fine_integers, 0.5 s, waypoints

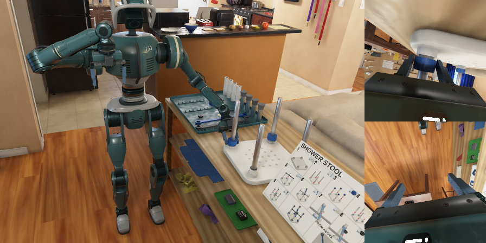R 377 -178 478, 0 0 -100, 0 100 0, 110. L 389 455 61, 84 -16 -51, 18 98 -1, 56. Base. Camera 1525 -317 909, -81 33 -48, 36 93 4
37736,-17791,47801,-3,-31410,-1,11000,38909,45497,6142,1896,20998,-1188,5553,0,0,0

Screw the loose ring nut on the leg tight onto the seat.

37684,-17783,47823,-2,-31416,0,11000,39246,45178,6194,1523,21018,-979,4663,-3,2,0
